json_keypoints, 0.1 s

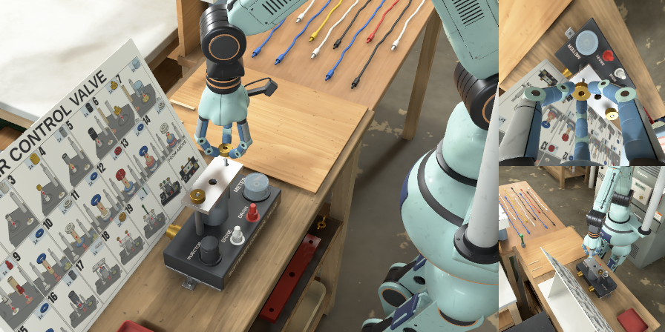R 404 233 187, 0 0 -100, -34 94 0, 22, tips 0 -20 146, 16 9 146, -16 9 147. Base. Camera -49 1047 1067, 31 -63 -71, -89 -45 1
{"arm": {"points": [403.8, 233.0, 306.9, 411.0, 213.7, 186.9, 397.0, 252.9, 187.0], "thumb": [0.0, -19.7, 146.1], "index": [16.4, 9.0, 146.0], "middle": [-15.8, 8.7, 146.6]}, "base": [0.0, 0.0, 0.000]}

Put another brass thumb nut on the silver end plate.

{"arm": {"points": [404.1, 232.8, 306.0, 408.6, 220.8, 185.9, 399.7, 245.6, 186.0], "thumb": [0.0, -11.3, 142.8], "index": [6.2, 3.1, 141.0], "middle": [-4.7, 2.7, 141.5]}}
